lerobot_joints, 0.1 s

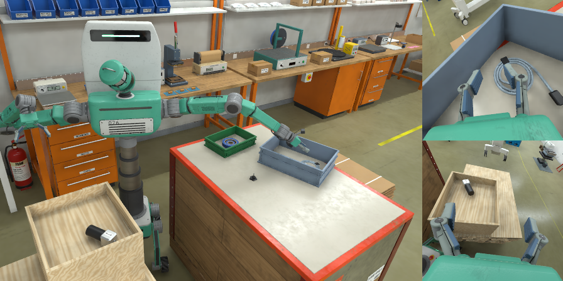R joints 152 106 72 142 88 74 26, 373 -425 1222, 84 22 -50, 26 -96 2, 116. L joints 125 55 -46 53 134 8 69, 293 1068 997, 8 81 -58, 100 -9 0, 44. Torso joints 335. Base. Camera 1877 -12 2041, -83 25 -50, 25 97 6
{"right_j1.pos": 151.6, "right_j2.pos": 106.4, "right_j3.pos": 72.5, "right_j4.pos": 141.7, "right_j5.pos": 88.1, "right_j6.pos": 73.6, "right_j7.pos": 25.6, "right_grip.pos": 100, "left_j1.pos": 124.6, "left_j2.pos": 55.2, "left_j3.pos": -45.8, "left_j4.pos": 52.7, "left_j5.pos": 134.1, "left_j6.pos": 8.3, "left_j7.pos": 69.3, "left_grip.pos": 38, "t1.pos": 334.5, "forward.pos": 0.0, "left.pos": 0.0, "turn_left.pos": 0.0}

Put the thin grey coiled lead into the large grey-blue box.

{"right_j1.pos": 151.6, "right_j2.pos": 106.4, "right_j3.pos": 72.5, "right_j4.pos": 141.7, "right_j5.pos": 88.1, "right_j6.pos": 73.6, "right_j7.pos": 25.6, "right_grip.pos": 100, "left_j1.pos": 134.5, "left_j2.pos": 50.9, "left_j3.pos": -51.6, "left_j4.pos": 59.2, "left_j5.pos": 132.9, "left_j6.pos": 9.9, "left_j7.pos": 68.3, "left_grip.pos": 38, "t1.pos": 334.5, "forward.pos": -0.1, "left.pos": 0.2, "turn_left.pos": 0.0}
